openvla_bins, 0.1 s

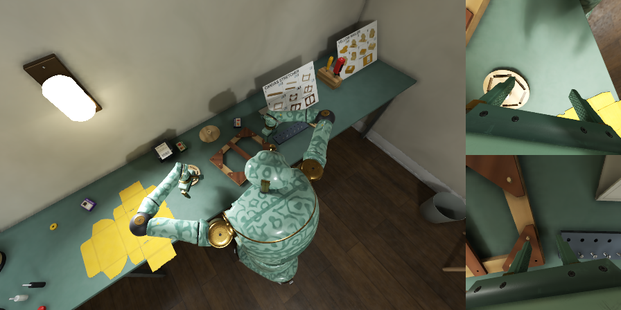R 241 -117 1398, 8 50 86, 69 -66 32, 49. L -234 184 1200, 10 51 86, -25 85 -47, 108. Base. Camera 1999, -9 -51 -86

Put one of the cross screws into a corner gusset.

145 125 127 128 129 128 113 128 128 128 128 128 128 250 128 128 128
